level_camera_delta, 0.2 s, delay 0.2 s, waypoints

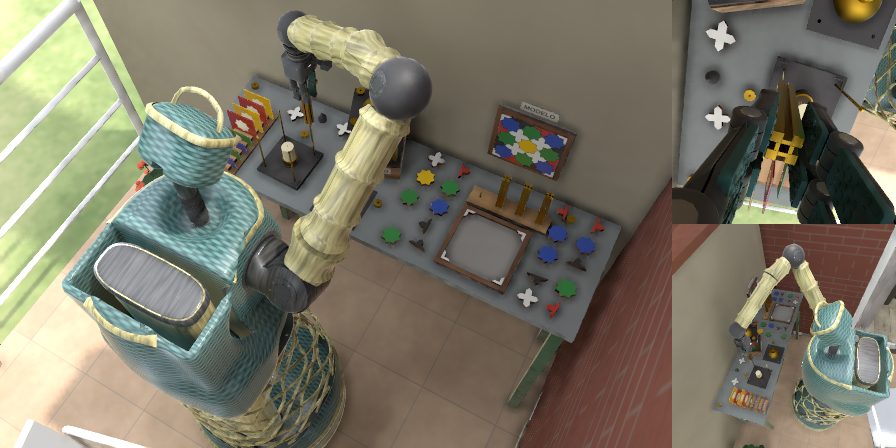R -172 1373 1196, 0 100 0, -53 0 -85, 19. Base. Camera 1678, -5 87 49, 100 6 0

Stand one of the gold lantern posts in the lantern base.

R501514500500500500489
